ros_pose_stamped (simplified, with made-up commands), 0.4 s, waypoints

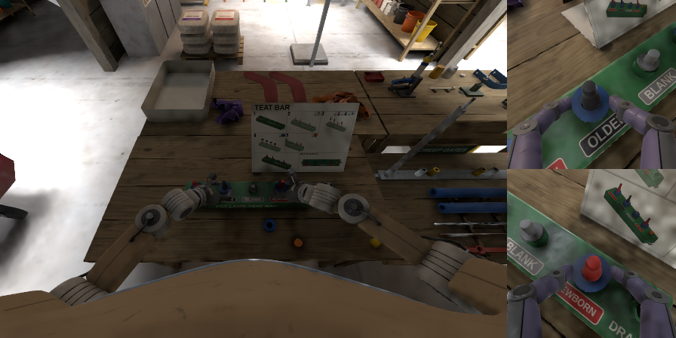R 421 -109 83, 54 36 -76, 55 -83 0, 41, tips 0 -29 146, 0 28 146. L 417 115 82, 58 -39 -72, -56 -83 0, 41, tips 0 28 146, 0 -29 146. Base. Head 0 57. Camera 83 0 737, 54 0 -84, 0 -100 0
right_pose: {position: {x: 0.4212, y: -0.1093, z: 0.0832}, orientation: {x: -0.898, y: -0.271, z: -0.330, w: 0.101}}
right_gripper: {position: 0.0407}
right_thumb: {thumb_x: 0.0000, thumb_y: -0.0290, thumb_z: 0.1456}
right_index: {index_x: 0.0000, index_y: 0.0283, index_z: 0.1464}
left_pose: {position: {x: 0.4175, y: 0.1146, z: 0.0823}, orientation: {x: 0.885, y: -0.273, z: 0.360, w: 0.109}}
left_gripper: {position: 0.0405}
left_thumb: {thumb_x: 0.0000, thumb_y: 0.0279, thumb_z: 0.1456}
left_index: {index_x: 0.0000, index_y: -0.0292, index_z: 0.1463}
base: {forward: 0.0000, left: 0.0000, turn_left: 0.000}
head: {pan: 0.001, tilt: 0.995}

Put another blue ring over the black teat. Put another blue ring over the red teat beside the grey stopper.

right_pose: {position: {x: 0.4212, y: -0.1097, z: 0.0814}, orientation: {x: -0.906, y: -0.268, z: -0.316, w: 0.093}}
right_gripper: {position: 0.0546}
right_thumb: {thumb_x: 0.0000, thumb_y: -0.0375, thumb_z: 0.1456}
right_index: {index_x: 0.0000, index_y: 0.0365, index_z: 0.1464}
left_pose: {position: {x: 0.4178, y: 0.1140, z: 0.0807}, orientation: {x: 0.895, y: -0.266, z: 0.343, w: 0.106}}
left_gripper: {position: 0.0546}
left_thumb: {thumb_x: 0.0000, thumb_y: 0.0367, thumb_z: 0.1456}
left_index: {index_x: 0.0000, index_y: -0.0375, index_z: 0.1462}
head: {pan: 0.000, tilt: 0.994}
